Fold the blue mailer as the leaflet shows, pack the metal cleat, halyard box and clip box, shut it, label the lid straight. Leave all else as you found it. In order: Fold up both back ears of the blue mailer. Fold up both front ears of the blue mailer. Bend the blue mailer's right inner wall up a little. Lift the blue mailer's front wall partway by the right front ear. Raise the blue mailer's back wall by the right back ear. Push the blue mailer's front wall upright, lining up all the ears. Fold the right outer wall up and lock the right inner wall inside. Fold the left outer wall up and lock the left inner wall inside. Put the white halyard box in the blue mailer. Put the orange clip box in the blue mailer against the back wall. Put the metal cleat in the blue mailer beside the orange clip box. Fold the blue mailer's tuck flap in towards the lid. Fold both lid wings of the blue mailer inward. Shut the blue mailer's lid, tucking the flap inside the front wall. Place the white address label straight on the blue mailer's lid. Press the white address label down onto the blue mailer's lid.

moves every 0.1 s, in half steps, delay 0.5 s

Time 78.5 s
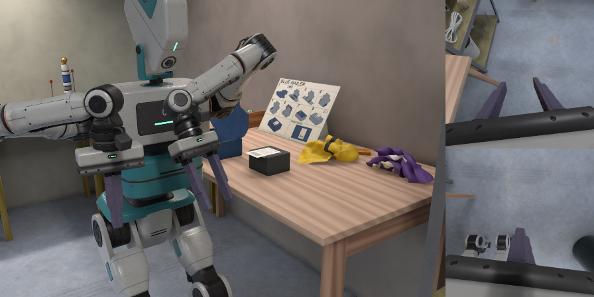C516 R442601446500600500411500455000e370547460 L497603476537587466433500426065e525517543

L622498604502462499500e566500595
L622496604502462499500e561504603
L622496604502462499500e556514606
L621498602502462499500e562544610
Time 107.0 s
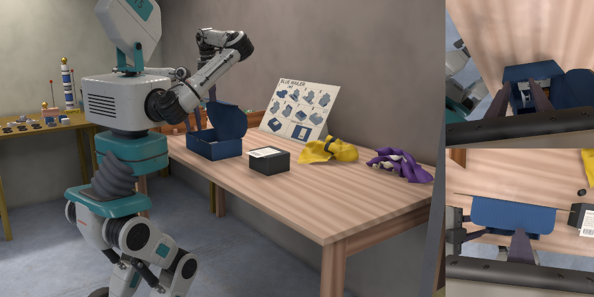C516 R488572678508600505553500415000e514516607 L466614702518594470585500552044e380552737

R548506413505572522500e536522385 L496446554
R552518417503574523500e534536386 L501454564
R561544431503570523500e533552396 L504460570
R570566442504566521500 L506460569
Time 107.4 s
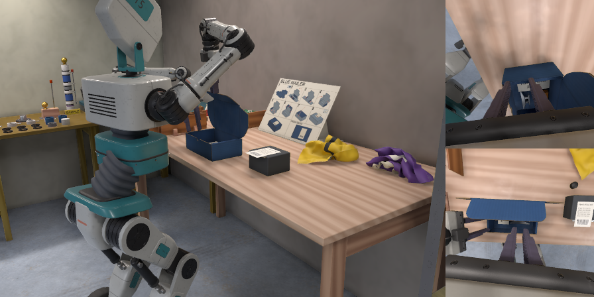C516 R491566673503600505539503408020e514514603 L465613704518594470585501553044e379552737

R574580451503562519500 L507462568
R575584462503560519500 L514464563
R574578483503564519500 L533472553
R571562502503564519500 L550484537
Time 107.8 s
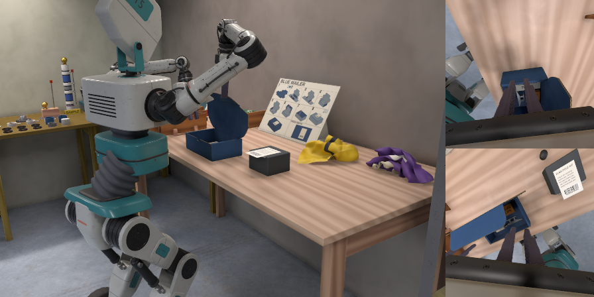C516 R501567657492599510491509401020e522519579 L464603715518594471585500553020e378549737

R556534521503552514500e502512495 L547494521
R535510529503536510500 L532500511
R514498522502520504500 L516500505500500500500
R505500509
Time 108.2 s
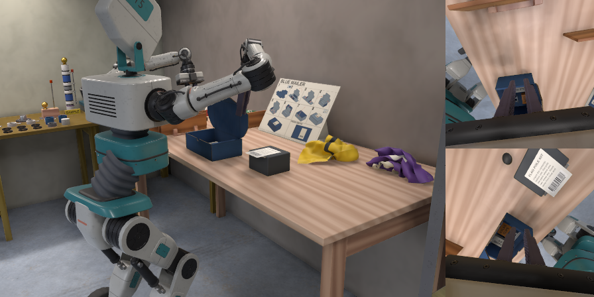C516 R516584646483597519445507417020e527535560 L466594729518594470585501553020e382546735

hold
hold
hold
hold
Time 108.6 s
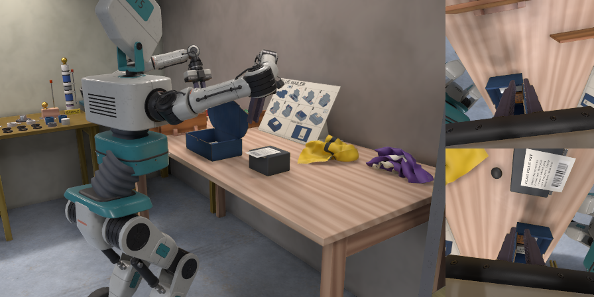C516 R529592650481594528416499446020e528539557 L476592735517594470585501553020e394545732

R493498508503500496500 L507500492503500496500
R484498517504500494500 L515500481504502494500
R479500529 L520500470
R477502539502502499487 L525502461502500499487
R479502538 L523502461
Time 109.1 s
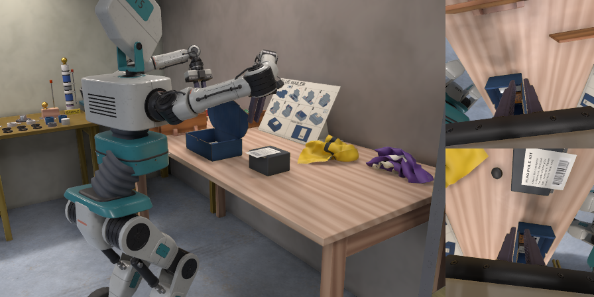C516 R529592650481594529415499447020e528539558 L476592735517594470585501553020e395545731

R481500530500502500500 L518500469500498500500
R486498516500512500500 L509500482499486498500
R491500505501528502500 L498500492499472498500e469490509
R486500494503552501500e488488477 L488498490499450498500
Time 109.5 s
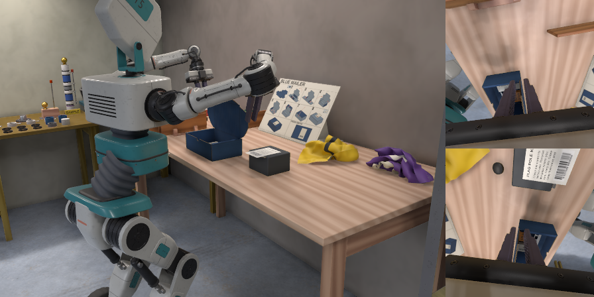C516 R526592654484594530415503447020e528538560 L479592731520594472585498552020e395545731

R478500491503570501500 L483500484497430499500
R470500495503582501500 L481500476497418499500
R468500498501590502500 L484500472497410499500
R466500504501592502500e479436538 L488500468497408499500
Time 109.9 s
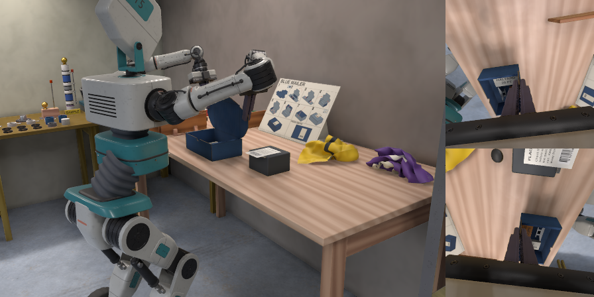C516 R522592660486594531413503451004e529535565 L483592725521594473583497556005e396544731

R467500510503594501500e470422560 L492500466497408499500
R468500516504596503500e461418582 L500500464496406497500
R472500521502596504500e451422599 L504500464496404497500
R478500522502588504500e449436598 L509500469497410499500
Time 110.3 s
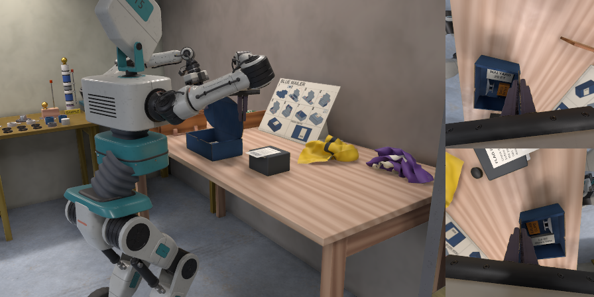C516 R518592659502593536400503498005e526532561 L480592721532594485548497588005e384540733

R482502522503576501500 L512500474496422500500
R489500514503550501500 L510500484497450499500
R496500504501518502505 L502500495499482498504
R505500493500478500500 L495498507500522500500
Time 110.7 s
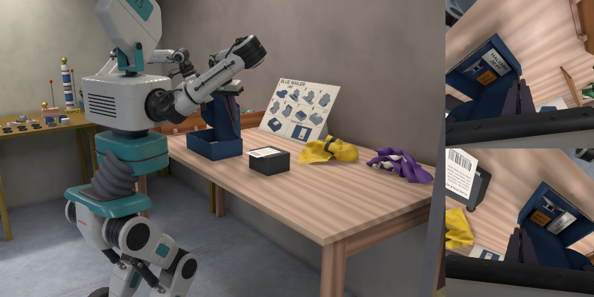C516 R511592661522593530417502556005e520516573 L478592715536593506489498599005e382530730

R513500482500442500500 L489498519501558502500
R520500477499420498500 L489500528501580502500
R524500477497410499500e548568400 L490500530501590502500e444548540
R525500483497406499500e541574408 L496500531503594501500e460548531
